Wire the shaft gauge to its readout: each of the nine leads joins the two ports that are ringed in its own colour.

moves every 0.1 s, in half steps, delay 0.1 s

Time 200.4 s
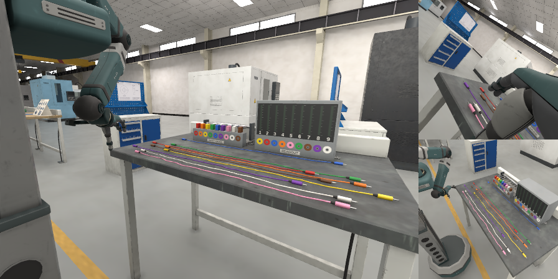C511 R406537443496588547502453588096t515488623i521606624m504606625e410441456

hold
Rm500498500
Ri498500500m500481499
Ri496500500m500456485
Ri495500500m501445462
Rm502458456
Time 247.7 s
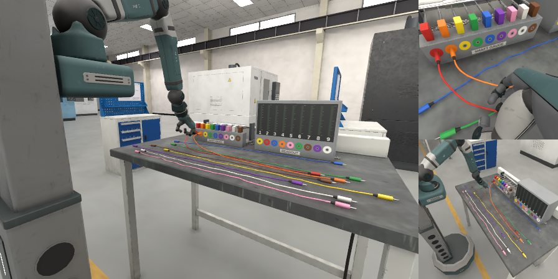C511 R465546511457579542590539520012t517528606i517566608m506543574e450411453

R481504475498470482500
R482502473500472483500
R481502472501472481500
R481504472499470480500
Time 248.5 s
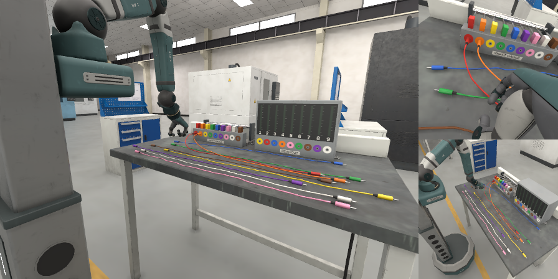C511 R457548498467591524580514559012t517528606i517566608m506543574e448410453

R475518466500474483500
R477522467500476483500
R480522469500480486500
R483518476500486490500
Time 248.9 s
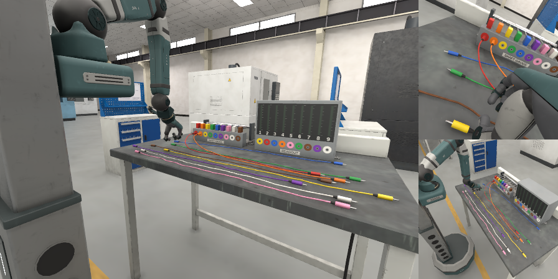C511 R453552491477596517568503573012t517528606i517566608m506543574e447413455

R487514484499490494500
R492508490500494497500
hold
hold
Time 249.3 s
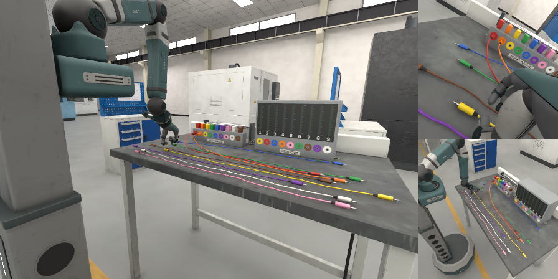C511 R450555486481597515562500579012t517528606i517566608m506543574e447417457

hold
R493516510500498500500
R486532520500496500500
R485540521500494500500
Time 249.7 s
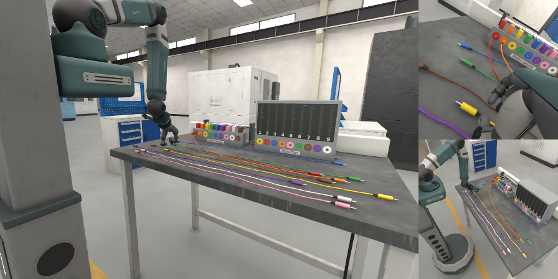C511 R449557488481597515561500579012t517528606i517566608m506543574e446418458

R487540515
R493532507500498500500
R498522503t500504500i500495500
R500510503
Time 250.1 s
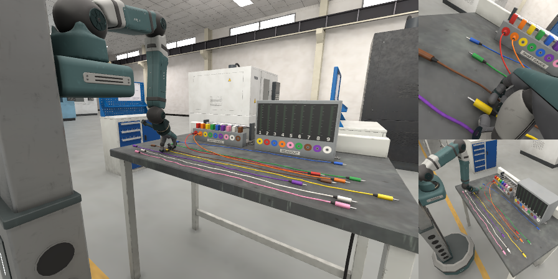C511 R447565490480597514559500581011t517528606i517566608m506543574e445426461

R500504500i500495500
Ri500495500
Rt500502500i500495500
Rt500502501i500495500
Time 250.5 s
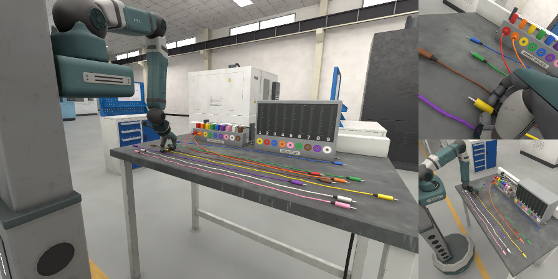C511 R447565491480597515559500581005t517532606i518561608m506543574e445427462

Rt500503500i500495500
Rt500503500i501495500
Rt500501500i500499500
Rt501503499i501496498m500501499
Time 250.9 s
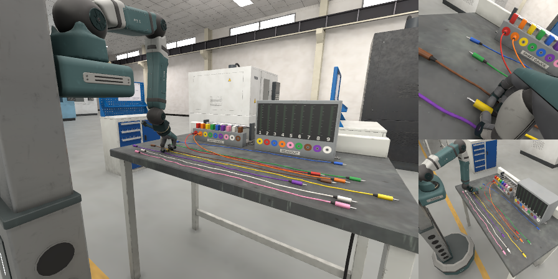C511 R447565491480597515559499581001t518534606i518557608m506543574e445427462

Rt501507497i502492496m500500497
Rt501510495i502490494
R498492499m500500497
R498480499i501490495m501500497
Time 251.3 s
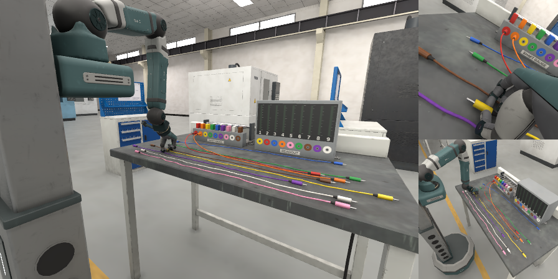C511 R447565491480597515559500581000t518535606i519556607m506543571e445427462

R500474500t501507497i501492496m501500497
R500478500t501504498i501495498m500500497
R500488500t500503498m500500497
R500496500i500496498m500500497
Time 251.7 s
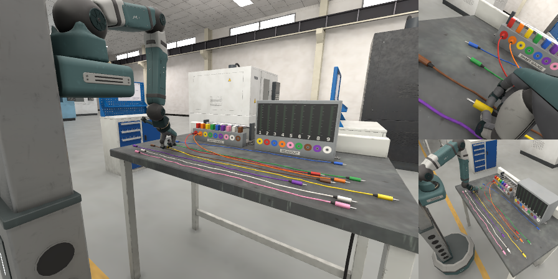C511 R447561491480597515559500581000t518535606i519556608m506543567e445423460

Rm500500497
hold
hold
R502478504m500501499
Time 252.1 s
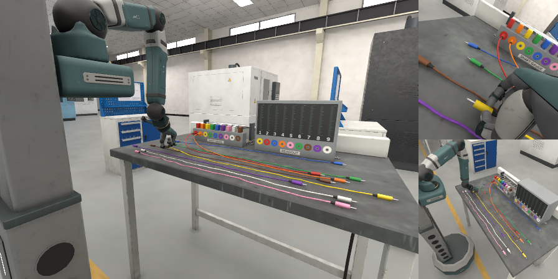C511 R447560491480597515559500581000t517535606i519556608m506543564e445422460

R509454511
R524444532500504500500
R542444556500506500500
R553448571500506500500
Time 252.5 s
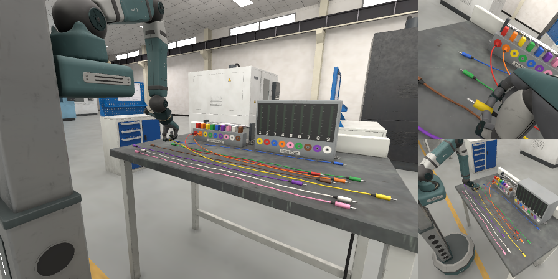C511 R451551496480597515560500580001t517535606i519556608m506544563e444414457

R557452576500506500500
R558454577499508502500
R559456576499512504500
R549468559499518512500
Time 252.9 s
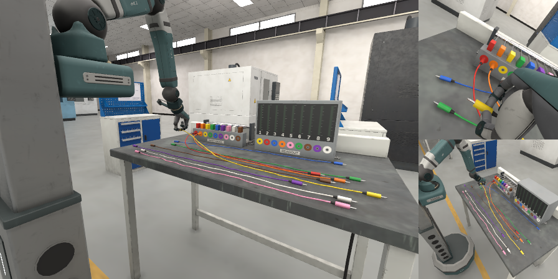C511 R463540513480597516565501576001t517535606i519556608m506544563e446408452

R537480541499526519500
R522492520498528520500
R512502504498528520500
R508506499498530520500t501504499m500501499
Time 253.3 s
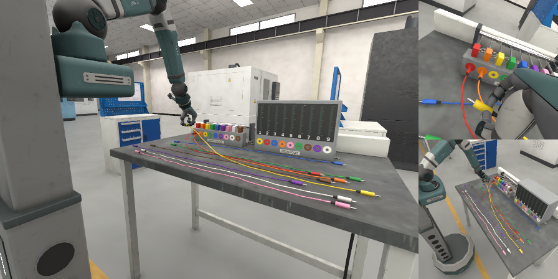C511 R469537521470593519577512563001t517535606i519556608m506544563e448408451

R507506497498530520500
R507506497498530520500
R507506497498532520500t500504498
R507506497496532519500
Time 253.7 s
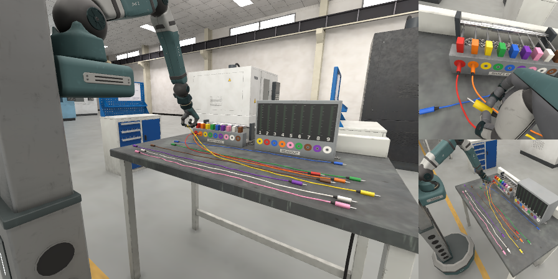C511 R470538521460588525586527543002t518534606i519556608m506545562e450409452

R506504499496530519500
R506504499495530518500
R507506497495532518500
R507506497496532517500
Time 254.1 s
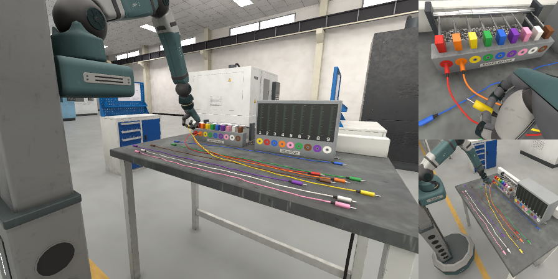C511 R471539521454583533589541520001t517534606i519556608m506545562e450410452

R504506498496532517500
R504504498496532517500
R506504499494532515500
R506506499494534515500
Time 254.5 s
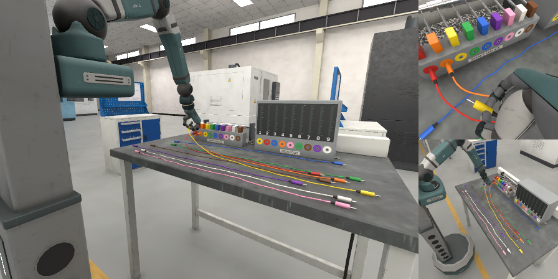C511 R472540521454578542585552497001t517534606i519556608m506545562e451411452

R506506499495534514500
R508508503494532513500
R510514507492532514500
R518526520492534511500
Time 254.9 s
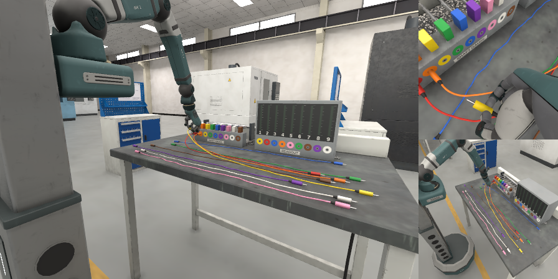C511 R473542522457575550575561473001t517534606i519556608m506545562e451413453

R528536534493532510500
R534544543494526508500t501505498i501495497
R535544544497520505500t501506497i501494497
R528532537498514503500t501507497i501493496
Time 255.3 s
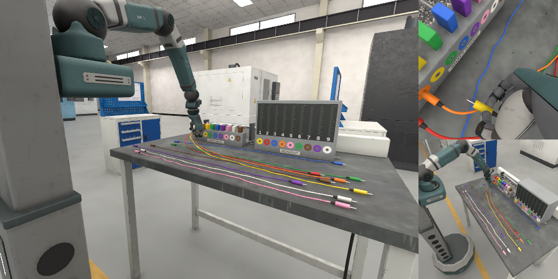C511 R479550530463575555562564455001t517534606i519556608m506545562e454425457

R521518526t501508496i501492496
R512508514
hold
Rt501504498i501495498
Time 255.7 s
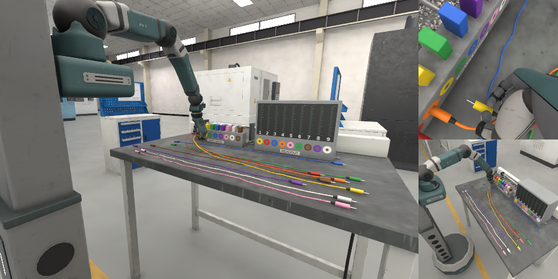C511 R483554535464575556560564452001t517535606i519556608m506545562e455435459

Ri501496498
R502500501500502500500
R506500509502508501500
R511500515504512501500
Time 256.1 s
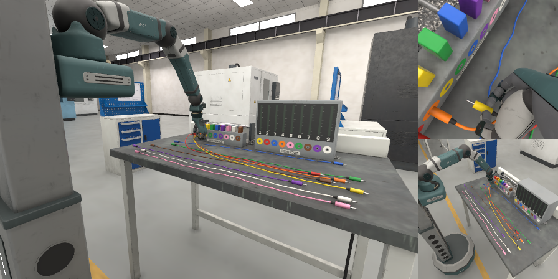C511 R483554535465575556559564451001t517535606i519556608m506545562e456435459

R515500520503508500500
R515500520
R513500516
R509500511
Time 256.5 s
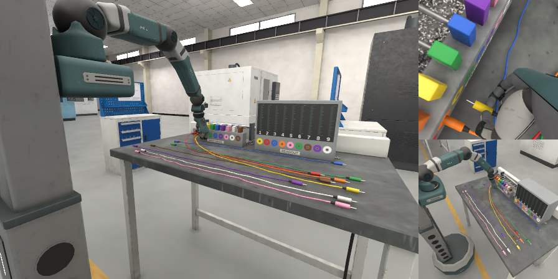C511 R487554539467574559556565449001t517535606i519556608m506545562e456439460

R507500507
R505500506
R504500505
R504500505
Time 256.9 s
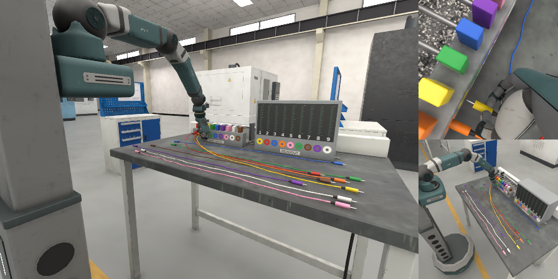C511 R488554541467574559556565449001t517535606i519556608m506545562e457441460

R504500505
R504498505
R504498505
R502500504
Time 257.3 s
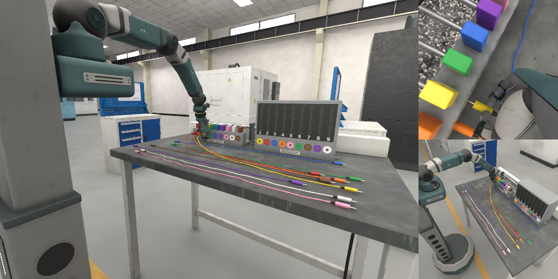C511 R489554542468574559556565449001t517535606i519556608m506545562e457443460

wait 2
Rt501505498i501494497m500500501
Rt501509496i501491495
Rt501511494i502488493
Rt502512494
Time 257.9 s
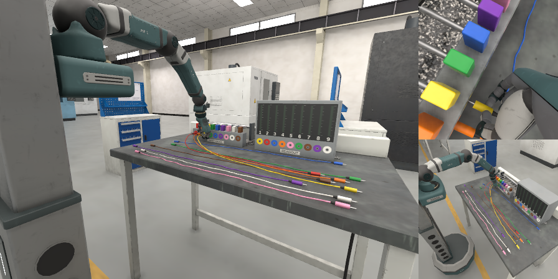C511 R489554543468574559556565449001t517535606i519556608m506545563e457443460

Rt502512494
Rt502513493i501487492
R502498504t502516492i501485490
R504498505t503518490i502483488m500500499
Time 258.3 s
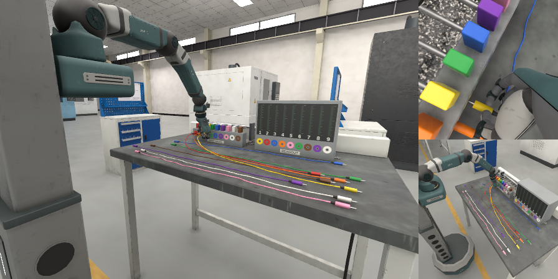C511 R489554542468574559556565449000t517535606i521555608m506545563e457443460

R505500506t503521488i503481486
R504500508t504523485i504479484
R504498508t505525483i506477482
R505498506i505477482
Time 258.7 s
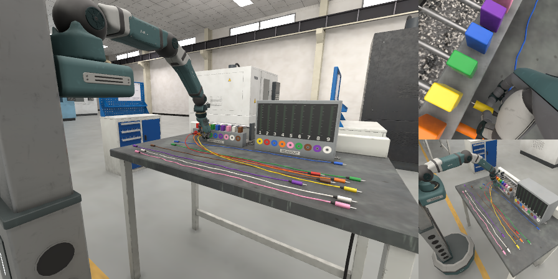C511 R490554544468574559556565449000t516536606i519555608m506545562e457445460

hold
hold
R504500508
R508498510
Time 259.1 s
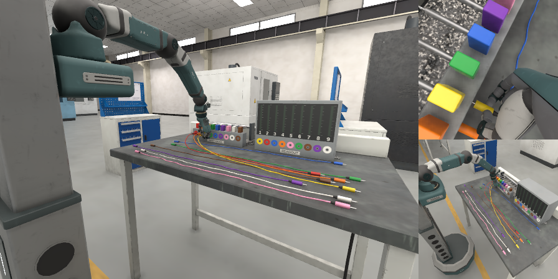C511 R490554544468574559556565449000t516536606i519556608m506545562e457446460

R508498513
R510498514
R510498514
R510498514
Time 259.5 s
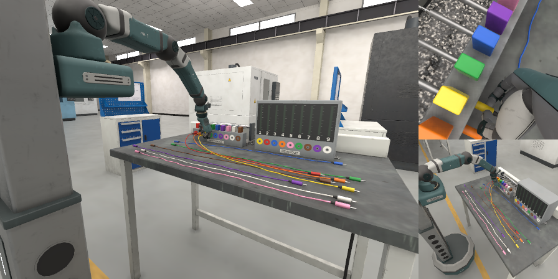C511 R491554545467574559556565449000t516537606i519556608m506545562e457448460

R510494517
R510492517
R507496517
R505498518
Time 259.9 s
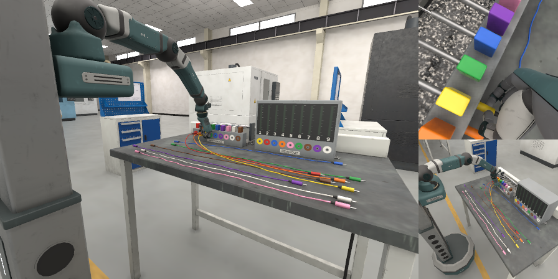C511 R491554546467574559556565449000t514537605i519556608m506545562e457449460

R507502517
R510502514
R511500512
R512498511500500500500t506518489i504481487
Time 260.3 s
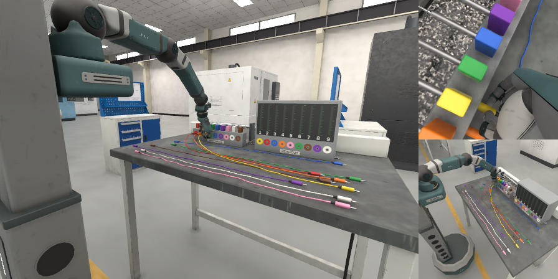C511 R491554546468574559556565449000t514537605i519556608m506545562e457450460

R507498507t502507497i501493497
R502500501t500499500i500501500
R498500499t500497500i500503500
R497502498t501495500i500505499
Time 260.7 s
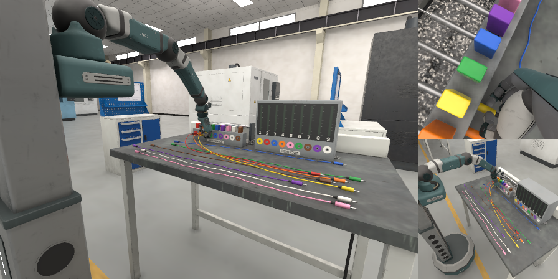C511 R491554546468574559556565449000t513536606i518556608m506545562e457448460

Rt502491501i499509499m500499505
Rt504490502m500498507
R498500499t503497501i499504500m500499508
Rm500500506
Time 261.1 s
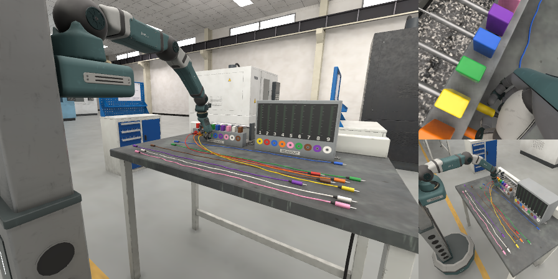C511 R491554545468574559556565449013t515527606i518565607m506544566e457448460

Rt501503499m500500505
hold
R501498496t501501500
R503486485
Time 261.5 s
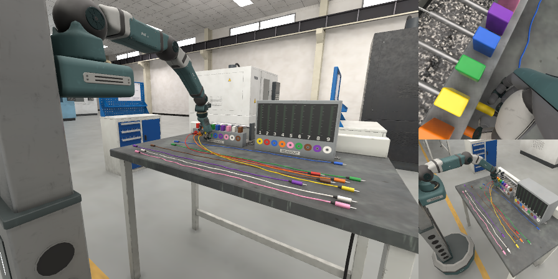C511 R491554545468574559556565449012t517528606i517566607m506543573e457448460

R504472473500502500500
R497464459
R484462450
R471464448502492497500
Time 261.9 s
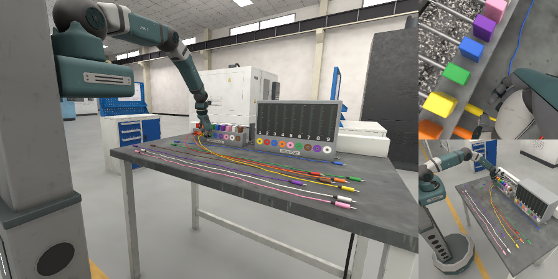C511 R491549540468574559556565449011t518528607i517566607m506543574e458437459

R464470450503480495500
R468484466504472491500
R474498482505470489500
R477504491505468489500
